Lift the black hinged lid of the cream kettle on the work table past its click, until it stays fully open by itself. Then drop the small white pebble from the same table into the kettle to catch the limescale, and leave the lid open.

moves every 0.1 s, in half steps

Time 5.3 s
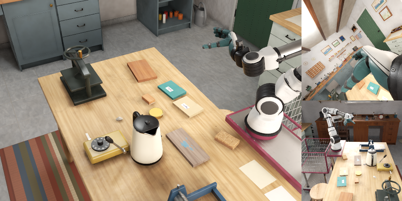C539 R559663555416519551548483586096t515488623i521606624m504606625r487607622e679644526

R498502498
Rm500498500
Ri498500500m500481499r500489501
Ri496500500m500456485r500458494
Ri495500500m502445462r502437467
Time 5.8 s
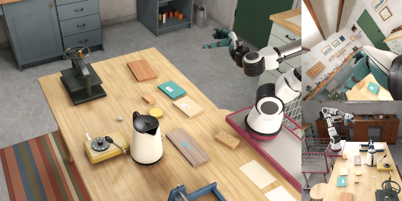C539 R559663555416519551548483586086t515488623i518605624m504573618r487578620e679644526

Rm502458456r503449447
Ri498500500m502482469r502477457
Rr501496479
Rm500499494r500499493
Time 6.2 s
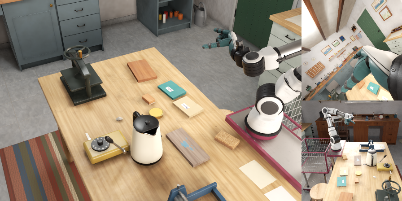C539 R559663555416519551548483586072t515488623i516605624m506544579r490540571e679644526

Rt500501500i500499500m500500495r500500495
R492510496502498496500t500512501i500489501
R482520491506492492500t500514501i500488501
R467532484513484485500t500515501i500485501
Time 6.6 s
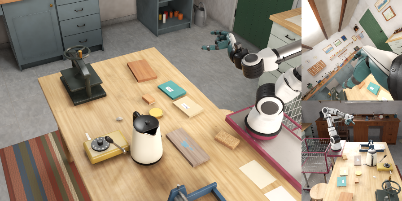C539 R557665554415520548544478587054t515500624i516594625m506544574r490540566e678643527

R453544476519476475500t500513500i500486500
R444554469524470467500t500513500i500487500
R440554467526466465500t500503500i500499500
R442552467528466463500t500512499i500490499m500500499r500500498
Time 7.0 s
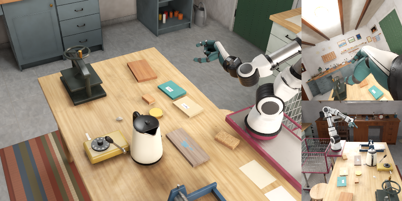C539 R545677548412534533516454588037t515511624i516583625m506544574r490540566e671639530

R444550467528466463500t500503500i500496500m501500500r500500499
R442548467526466463500t500503500
R442546469526466465500t500506500i500493500m500500499
R444546469528464465500t501518497i501481497m500500497r500501498
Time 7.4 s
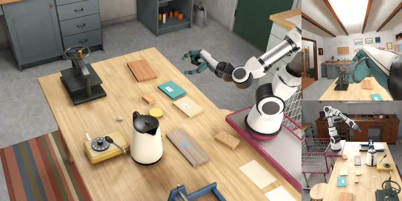C539 R533687540417552521480438576025t515519624i516573625m507544573r490540565e662636534

R444546469528464463500t500505499i500495499m499500500r500500501
R444546469526466463500t499494501i499508501
R446546469526466463500t499489502m500500502
R448544469526466465500
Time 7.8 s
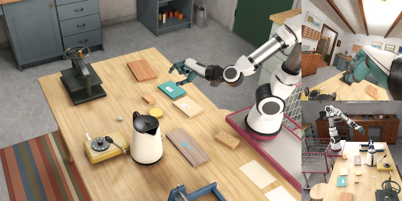C539 R521698534430570514446435553027t515518625i515576626m506544574r490540566e653633537

R445544471526466465500
R445546471528464463500
R447546473526466465500
R449546473526466465500
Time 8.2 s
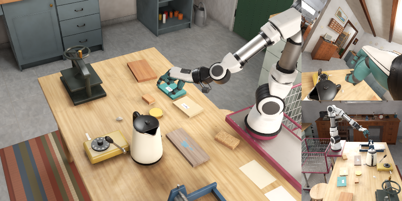C539 R511708528447584514419445522029t515517625i515577626m506544574r490540566e640631540

R447548475526466463500
R449550477526466465500
R449552477526466465500
R453554482526466465500
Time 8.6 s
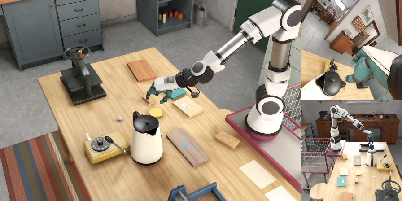C539 R501719523467592521406468491029t515517625i515577626m506544574r490540566e623631543

R457558486528466465500
R462558490526468467500
R468556494522472471500
R478546501517478479500
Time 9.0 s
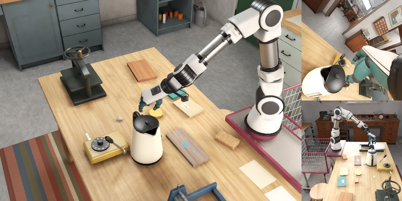C539 R494731522483593532406494467029t515517625i515577626m506544574r490540566e605634547

R488534503511486485500
R494520502506492492500
hold
hold
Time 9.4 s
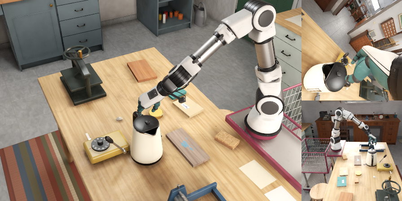C539 R493734523485593535408500462029t515517625i515577626m506544574r490540566e599636549

hold
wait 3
R498506496
Re500500508
hold
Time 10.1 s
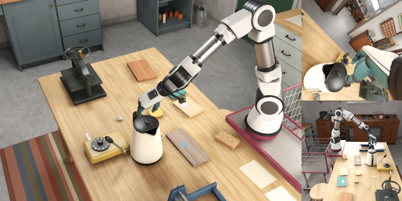C539 R493734523485593535408500462029t515517625i515577626m506544574r490540566e599636550

R498504498
hold
hold
R500516500500498500500t500505499i500496499
R502530502500494500500t501513498i501488498m500500498r500500498
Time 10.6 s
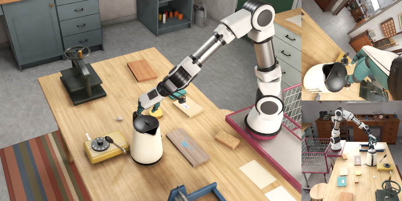C539 R493735523485593535408500461028t515517625i515576625m506544574r490540566e598636550

R506542504500488498500t501506499i501495499m499500500r500500499
R508550504500484500500t501512498i501488498m500500498r500501498
R506550504500488500500t499495501i499504501m500500501r500500501
R504544504500494498500t499494501i499505501
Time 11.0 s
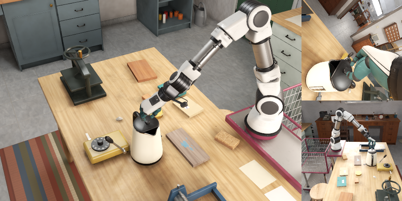C539 R495745524482593533412500453012t516528623i516566624m506544572r490541565e595637551

R500536506m500500502
R496528506
R496520502
R498514500
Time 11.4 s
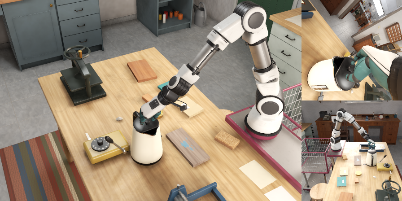C539 R494750526483593533412501452023t515520624i515573625m506543574r490540566e591639551

hold
hold
hold
R498504500t500506500i500496500
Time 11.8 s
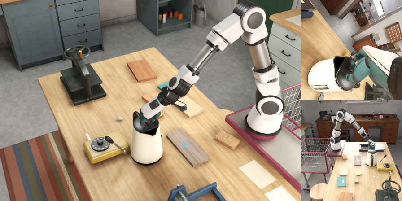C539 R495751526483593533412501452023t515520624i515573625m506544574r490540566e591639551

R496506500
Ri500496500
Rt500504500i500496500
Rt500504500i500496500
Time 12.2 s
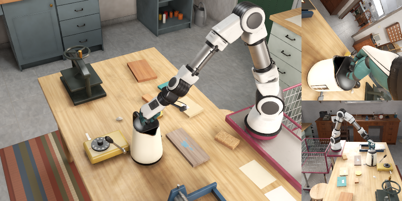C539 R494751526483593533412501452014t515527624i515568625m506543574r490540566e590639551

Ri500496500
Rt500504500i500495500
Rt500504500
Rt500504500
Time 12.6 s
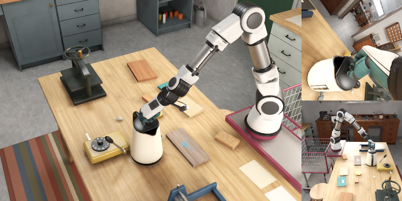C539 R494751526483593533412501452008t515531625i515565626m506543574r490540566e590639551

Rt500501500
Rt501505498i501493498m500500499r500500499
Rt501511496i502487496m500500497r500500497
Rt501514495i502485495
Rt501512496m500500497r500500497
R500502498i502487496m500500497r500500497
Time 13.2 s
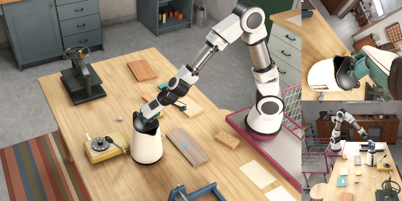C539 R494751526483593533412501452005t515533624i515563625m506544571r490540563e590639551

Rm500500497
Rm500500497r500500497
hold
Rm500500497r500501497
hold
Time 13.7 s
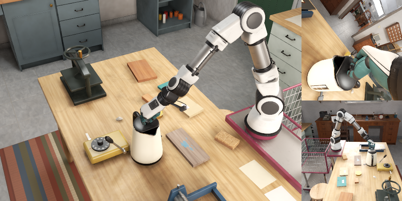C539 R494751527483593533412501452005t515533623i515563625m507544567r490541558e591639551

R500502498498498500500m500500497r500501498
R500500498496498500500
R500494500492500496500m500501498r500501499
R498490504486500491500
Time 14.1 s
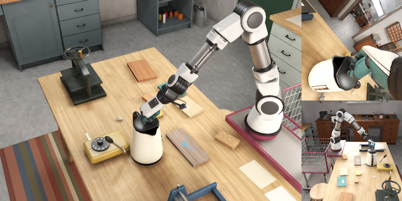C539 R494750527484595528413500452005t515533623i515563625m507544564r490542557e591639552

R496488506482500491500
R492486508480500491500
R491484512479500487500
R491484512475500485500
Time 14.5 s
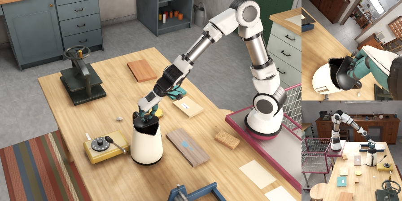C539 R493747528493599514413500452006t515533623i515563625m507545563r490542556e590641567

R489480515471500484500e486554647
R487480517469498484500e484574655
R485480521469500484500e482588647
R485480521469500482500e483596631
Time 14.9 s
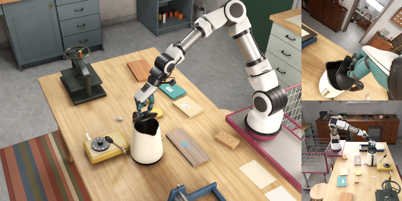C539 R491742532505599491413500451006t515533623i515562625m507545563r490542556e586656598

R485484523469500482500e482602615
R485488523469500482500e481608603
R485490523469500482500e482608585
R485492523469498484500e482608571
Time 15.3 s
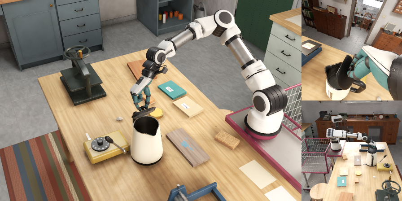C539 R488739537518593468413500451006t515533623i515562625m507545563r490542556e581679620

R483494527469500482500e483614563
R483496525471500482500e481610549
R483498525469500482500e484606539
R483500523471500484500e486598529
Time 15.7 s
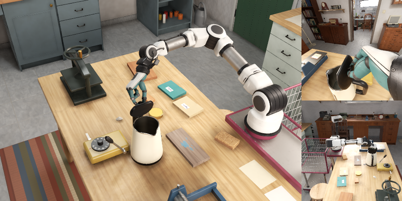C539 R485738543529580448413500452006t514533623i515562625m507545563r490542556e576703631

R485502521475500487500e487588521
R489504515481498489500t503512497m500500499r500501499e489578513
R491502512486498491500e492560508
R494502506492500496500e496540506
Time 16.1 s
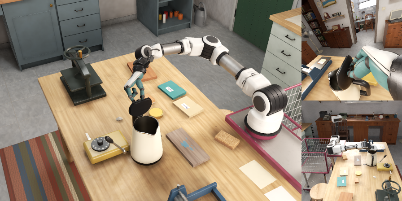C539 R484738545535570438413500451006t514533624i516562625m507545563r490543556e573720633

R496502504e500520504
hold
R498500500500500498500
hold
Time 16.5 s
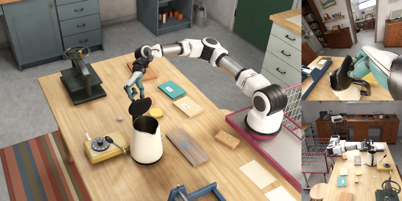C539 R484738546535569437413500451006t515533624i516562625m507545563r490543555e572723634

R498502498t502511497i501490497
Rt501505499i501496499
Rt500499500i500501500
Rt500497500i500503500
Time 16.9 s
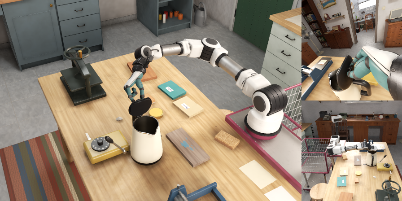C539 R484738546535569437413500451008t514531624i516563625m507545563r490543555e572723634

Rt500495500i500504500
Rt501485500i500514500m500499504r500498504
Rt501486500i500515500m500499506r500499505
Rt500490500i499511500m500500507r500499506
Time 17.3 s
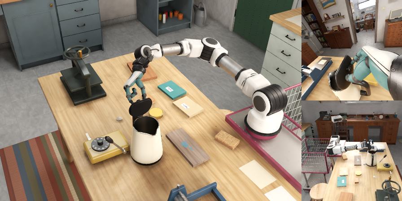C539 R483738546535569437413500451028t515518624i515578625m507544567r490542559e572723634

Rt500497500i500502500m500500506r500499506
Ri500498500m500500506r500499505
R498502498
R494494506r500500502e500508502
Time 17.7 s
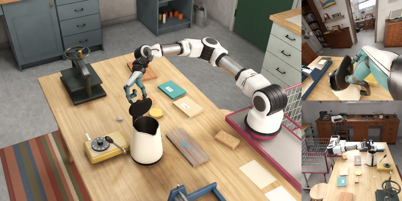C539 R483737546535569437413500451030t515516624i515578625m507544574r490541565e572723634

R489486515502500502500e498518500
R487482527510510507500e508512508
R484482537517522513500e527488517
R484490539523528521500e547460522
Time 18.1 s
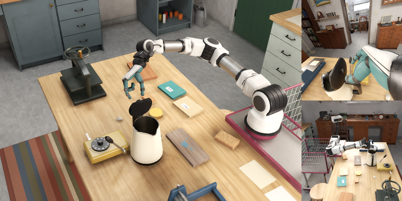C539 R480733554523577440408497461029t515516624i515578625m507544574r490541566e574724635

R486498535527530525500e557446523
R488508533527528529500e559444521
R488516533526524531500
R488522531526520535500
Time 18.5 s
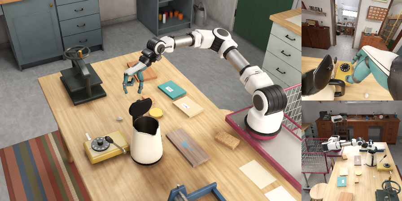C539 R476736562494589455404482477029t515516624i515577625m507544574r490541566e585712639

R490526530526516537500
R490532530526512539500e552446505
R491538528528506539500
R493542526528496538500
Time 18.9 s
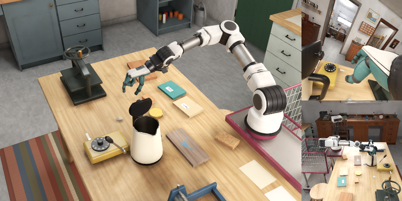C539 R473742570465590474412459477029t515516624i515577625m507544574r490541566e595702640

R491544528526490537500
R488548529526486537500
R489550527528480534500
R487554525529474528500
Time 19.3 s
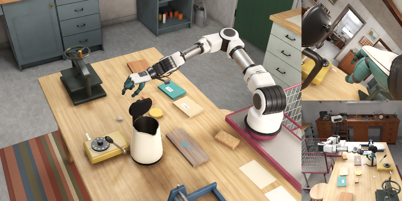C539 R470752577444582485430444456029t515516624i515577625m507544574r490541566e598715645

R485552523529472524500
R485554525529468518500
R485556525531466514500
R483552523532466506500
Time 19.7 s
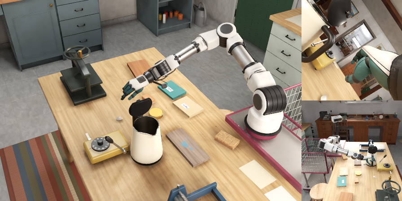C539 R466764583437577488451449430029t515516624i515577625m507544574r490541566e594706641

R483554521532464500500e441420443
R483552517532464494500
R481554517533466490500
R479552513533470486500
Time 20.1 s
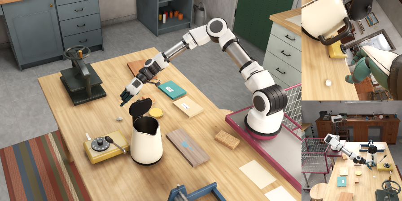C539 R463775587443582491471470409029t515516624i515577625m507544574r490541566e580692628

R479554511535472482500
R478548507535476482500
R480542503529482481500
R484532501521488485500
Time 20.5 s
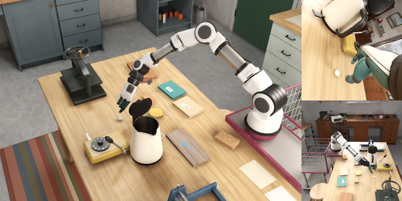C539 R459785590455589502485495401029t515516624i515577625m507544574r490541566e564689613

R490522497514494491500
R494512498508498496500
hold
hold
hold
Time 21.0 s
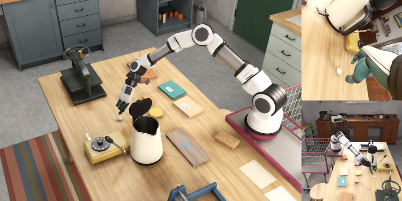C539 R458787590457590506486500401029t515516624i515577625m507544574r490541566e560689609

hold
R498518496500504498500t500502500i500497500
R496534496500510498500t500504500
R496548496500516500500t500502500
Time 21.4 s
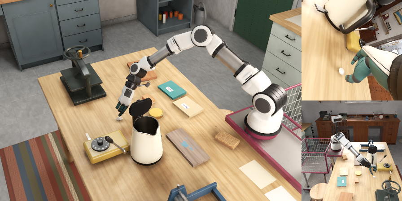C539 R458791590458590508482500402026t515519624i515575625m507544574r490541566e559690609

R496554498502520500500t500505500i500496500
R494554498502516500500t499500500i499500500
R492544498500508500500t500499500i500501500
R492534500t500498500
